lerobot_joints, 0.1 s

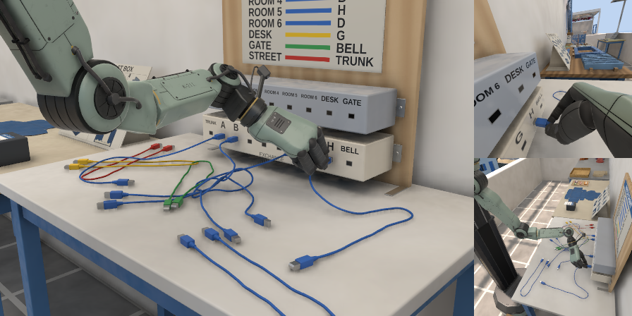R joints -25 23 69 -49 -74 129, 740 125 71, 63 8 -77, 11 -99 -1, 0, tips 20 46 148, 22 66 150, 8 52 87, -14 48 77. Torso joints 757. Base. Camera 50 -609 366, 53 80 -27, 83 -56 -2
{"j1.pos": -25.0, "j2.pos": 23.1, "j3.pos": 68.9, "j4.pos": -48.9, "j5.pos": -74.1, "j6.pos": 129.1, "grip.pos": 0, "thumb_x.pos": 19.5, "thumb_y.pos": 46.3, "thumb_z.pos": 148.5, "index_x.pos": 21.8, "index_y.pos": 65.8, "index_z.pos": 150.3, "middle_x.pos": 8.0, "middle_y.pos": 52.3, "middle_z.pos": 86.9, "ring_x.pos": -13.6, "ring_y.pos": 48.5, "ring_z.pos": 77.0, "t1.pos": 757.5, "forward.pos": 0.0, "left.pos": 0.0, "turn_left.pos": 0.0}

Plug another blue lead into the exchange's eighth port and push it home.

{"j1.pos": -25.0, "j2.pos": 23.1, "j3.pos": 68.9, "j4.pos": -48.9, "j5.pos": -74.1, "j6.pos": 129.1, "grip.pos": 0, "thumb_x.pos": 22.0, "thumb_y.pos": 71.4, "thumb_z.pos": 138.5, "index_x.pos": 26.8, "index_y.pos": 39.5, "index_z.pos": 139.4, "middle_x.pos": 7.9, "middle_y.pos": 52.3, "middle_z.pos": 83.1, "ring_x.pos": -13.6, "ring_y.pos": 48.4, "ring_z.pos": 73.7, "t1.pos": 757.5, "forward.pos": -0.1, "left.pos": 0.0, "turn_left.pos": 0.0}
